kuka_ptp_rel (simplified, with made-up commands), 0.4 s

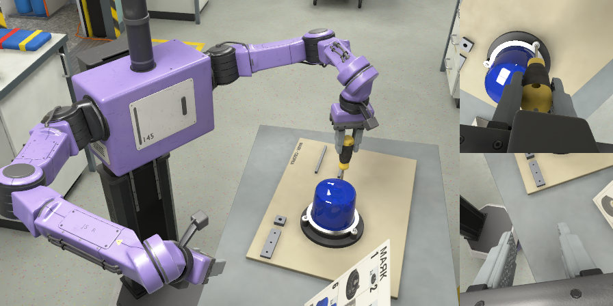R joints 107 45 72 68 114 108 -124, 561 -200 1081, -24 67 -71, 94 34 0, 50. L joints 103 61 93 98 -33 -132 -127, 501 304 1078, -2 1 -100, 56 83 0, 32. Torso joints 752. Base. Camera 1110 -573 1864, -62 50 -61, 64 76 -3

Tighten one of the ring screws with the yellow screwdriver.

R: PTP_REL {A1 -0.07, A2 -0.03, A3 -0.02, A4 -0.08, A5 0.01, A6 0.00, A7 -0.08}
L: PTP_REL {A1 -1.02, A2 -0.40, A3 1.13, A4 -0.24, A5 0.43, A6 -1.13, A7 -1.38}
L: GRIP(0.0)
